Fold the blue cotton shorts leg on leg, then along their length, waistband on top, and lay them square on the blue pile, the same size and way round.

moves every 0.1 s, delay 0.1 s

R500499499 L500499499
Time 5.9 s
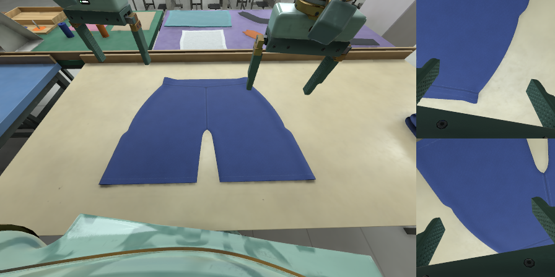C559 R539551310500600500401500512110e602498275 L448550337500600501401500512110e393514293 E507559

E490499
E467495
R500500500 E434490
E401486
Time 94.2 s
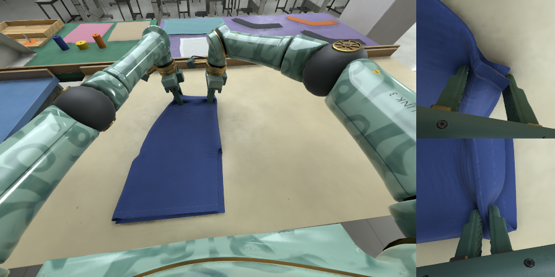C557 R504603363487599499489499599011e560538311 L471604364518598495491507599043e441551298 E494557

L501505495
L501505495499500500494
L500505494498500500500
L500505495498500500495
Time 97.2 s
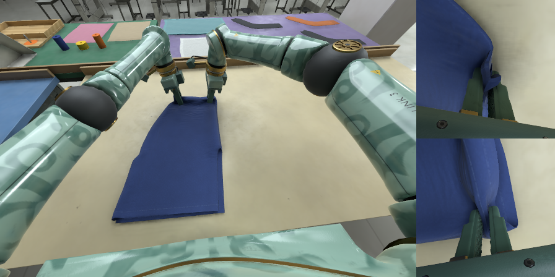C557 R504603363487599499489499599011e560538311 L472604360519597487493515599008e442551298 E494557

R499492498501500500500 L498495497503499502500
R499490497 L498490496503499501500
R499489497501501500500 L499488495504499501500
R499488496502501500500 L499487495505499502500
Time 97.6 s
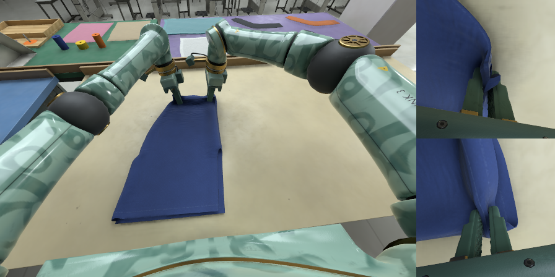C557 R503599362487599500489498599011e561536311 L471602359517598492491510599007e436554297 E494557

R500487495502500500500 L499486494504500502500
R500487495502500501500 L500486494504500501500
R500487495502500501500 L500486494505499501500
R500487495502500500500 L499487494504499501500
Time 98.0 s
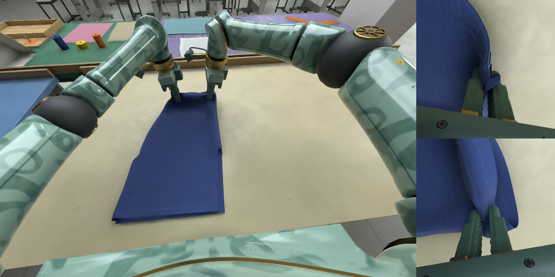C557 R503594360486599503490495599011e564533311 L471596357515599499490502599007e428555295 E494557

R500488494502501500500 L500487495504499501500
R500490494502501500500 L500488495503500501500
R500491495502500500500 L500491495503500501500
R500492496502500500500 L499493496
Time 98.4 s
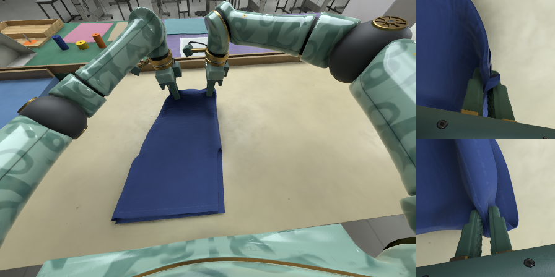C557 R503589358486599507491492599011e568530311 L471590355513599505489496599007e424554295 E494557

L500496497501500500500
R500498499
hold
hold
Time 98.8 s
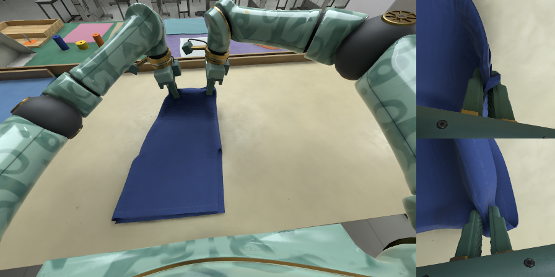C557 R503587357486599508491491599011e569529310 L471589354513599507489494599007e422554294 E494557

R500494497501500500500 L500493497502500500500
R500488494503500500500 L500486495504499501500
R500483492503500500500 L500482492504499501500
R501482490503500501500 L501480490504500501500
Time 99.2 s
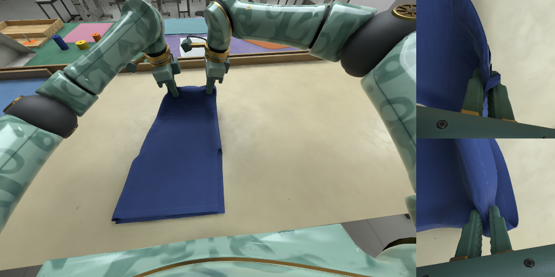C557 R503584356486598511491488599011e570527310 L471585353512599511488490599007e420553294 E494557

R501481488504500501500 L501478489505500501500
R501479486504500500500 L502478487505499501500
R501479484504500500500 L501478484505499501500
R501480483504501500500 L501479483505500500500
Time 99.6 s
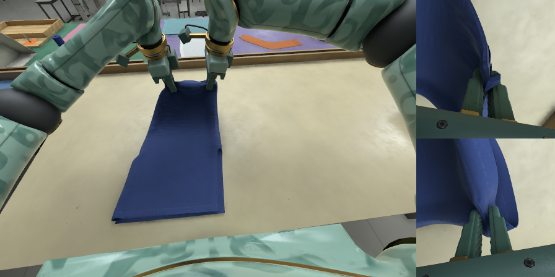C557 R503575350485597517491482598011e575522309 L471576348510598519487482598007e415549293 E494557

R502481482505501500500 L501480482505500500500
R502482481504501501500 L501482481505499501500
R502485481504500501500 L502485481504499501500
R502487483504500500500 L502487482503500500500
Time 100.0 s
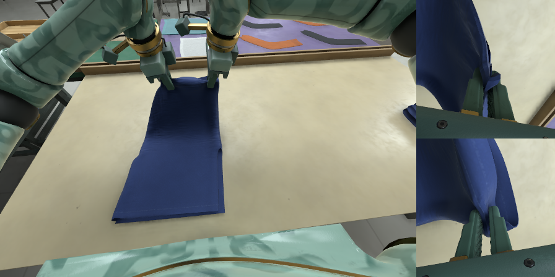C557 R504567343484596524493475597011e580517307 L472567340509596527486474596007e410543292 E494557

R501489484503500500500 L501489484503500500500
R501491486502501500500 L500492487e496495499
R501495492 L501495492501500500500
R501499498500500500500 L501498497
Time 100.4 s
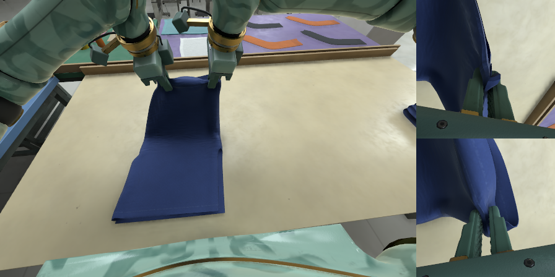C557 R504563336484595528494470595011e583513305 L473563333509595531486471595007e406540291 E494557

hold
hold
hold
hold
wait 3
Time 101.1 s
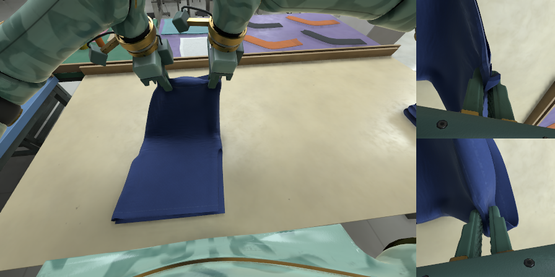C557 R504563336484595528494471595011e583513304 L473563333510595531486471595007e406539290 E494557

B498500500
B497500500
B496500500
B495500500
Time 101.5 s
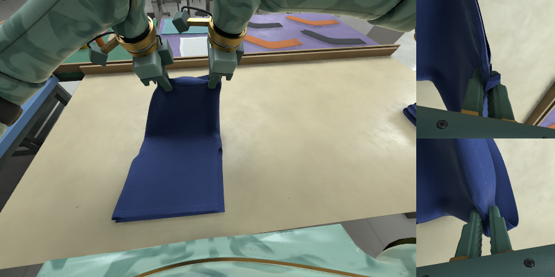C557 R504563336484595528494471595011e583513305 L473563333510595531486471595007e406539291 E494557

B494500500
B493500500
B492500500
B491500500
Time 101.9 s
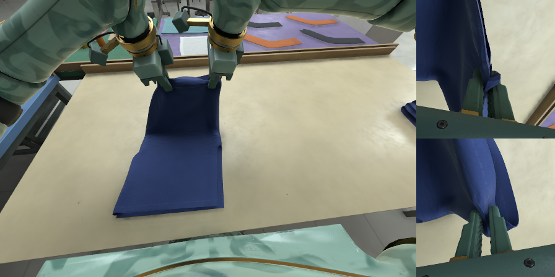C557 R504563336484595528494471595011e583513305 L473563333510595531486471595007e406539291 E494557

R500499499 B490500500
B490500500
B489500500
B488500500
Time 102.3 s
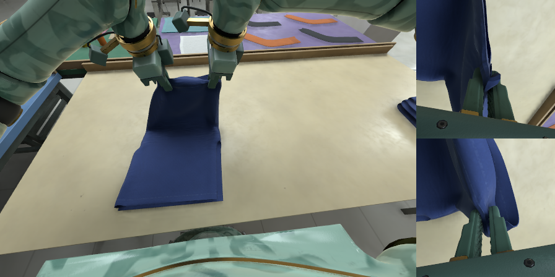C557 R504563336484595528494471595011e583513305 L473563333510595531486471595007e406539291 E494557

B487500500
B487500500
B486500500
B485500500
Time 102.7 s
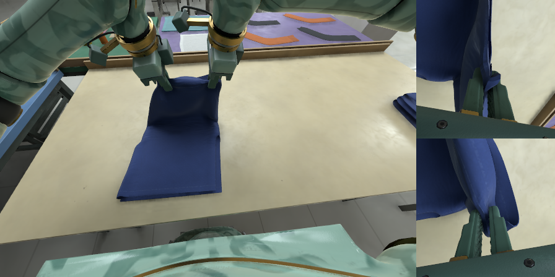C557 R504563336484595528494471595011e583513305 L473563333510595531486471595007e406539291 E494557

B485500500
B485500500
B484500500
B484500500
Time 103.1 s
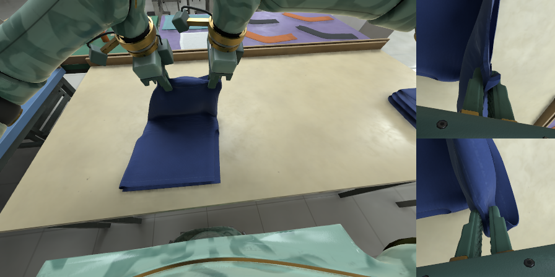C557 R504563336484595528494471595011e583513305 L473563333510595531486471595007e406539291 E494557

B484500500
B483499500
B483499500
B483500500
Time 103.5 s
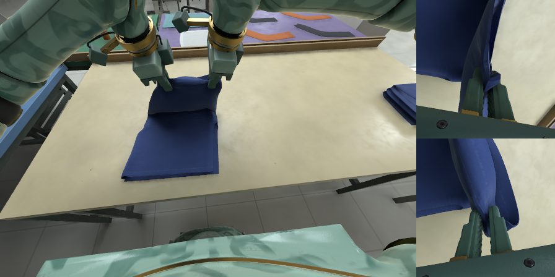C557 R504563336484595528494471595011e583513305 L473563333510595531486471595007e406539291 E494557

B483500500
B483500500
B484500500
B484500500
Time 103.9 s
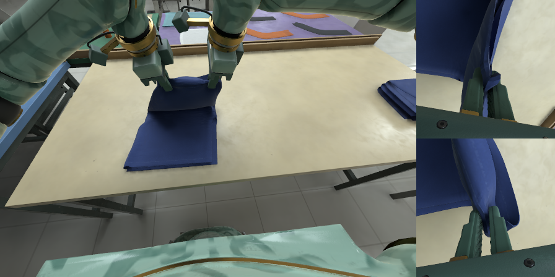C557 R504563336484595528494471595011e583513305 L473563333510595531486471595007e406539291 E494557

B484500500
B484500500
B485500500
B485500500
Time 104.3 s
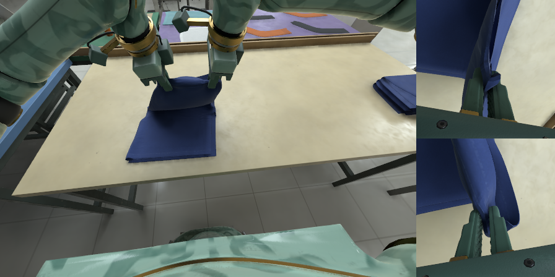C557 R504563336484595528494471595011e583513305 L473563333510595531486471595007e406539291 E494557

B485500500
B486500500
B487500500
B488500500
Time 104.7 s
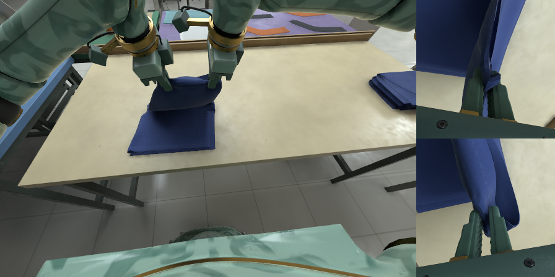C557 R504563336484595528494471595011e583513305 L473563333510595531486471595007e406539291 E494557

B488500500
B489500499
B490500500
B491500500
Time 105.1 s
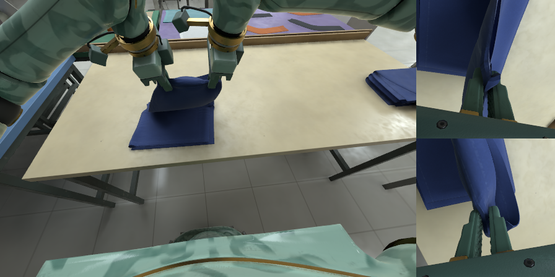C557 R504563336484595528494471595011e583513305 L473563333510595531486471595007e406539291 E494557

B491500500
B492500500
B493500500
B495500500
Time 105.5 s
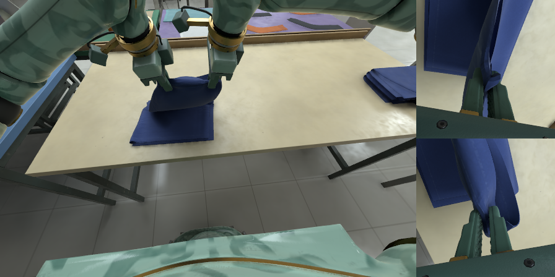C557 R504563336484595528494471595011e583513305 L473563333510595531486471595007e406539291 E494557

B496500500
B496500500
hold
B498500500
